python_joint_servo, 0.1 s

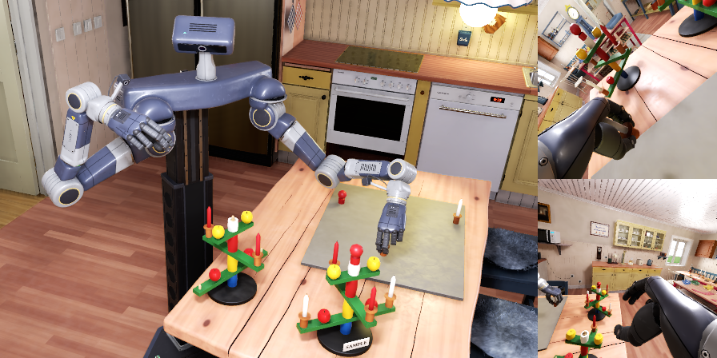R joints 89 76 -18 111 112 -91 33, 339 -302 473, 35 58 -74, 91 0 42, 46, tips 15 16 125, 23 77 126, 6 78 126, -10 40 66, -21 39 59. L joints 33 57 -29 57 58 -88 -62, 618 280 113, 7 3 -100, -53 85 -1, 11, tips 15 -35 123, 24 -62 125, 5 -60 124, -10 -41 57, -21 -41 52. Torso joints 692. Base. Camera 1534 -850 1063, -71 53 -46, 58 81 4
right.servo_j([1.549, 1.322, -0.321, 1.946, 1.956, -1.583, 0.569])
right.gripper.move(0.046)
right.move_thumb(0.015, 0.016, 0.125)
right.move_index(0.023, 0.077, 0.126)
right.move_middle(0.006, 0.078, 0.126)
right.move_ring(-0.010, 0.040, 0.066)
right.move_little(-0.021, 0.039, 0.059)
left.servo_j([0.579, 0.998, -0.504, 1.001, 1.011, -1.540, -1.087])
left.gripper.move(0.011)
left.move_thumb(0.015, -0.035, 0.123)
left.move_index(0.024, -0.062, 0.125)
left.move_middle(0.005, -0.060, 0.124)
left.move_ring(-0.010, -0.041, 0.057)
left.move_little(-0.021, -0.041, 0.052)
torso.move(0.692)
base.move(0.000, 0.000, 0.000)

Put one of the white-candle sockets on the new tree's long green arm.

right.move_middle(0.006, 0.077, 0.126)
right.move_ring(-0.010, 0.041, 0.065)
right.move_little(-0.021, 0.040, 0.059)
left.servo_j([0.578, 1.000, -0.523, 1.180, 1.001, -1.601, -0.871])
left.gripper.move(0.000)
left.move_thumb(0.017, -0.055, 0.116)
left.move_index(0.022, -0.051, 0.121)
left.move_middle(0.005, -0.051, 0.120)
left.move_ring(-0.010, -0.042, 0.056)
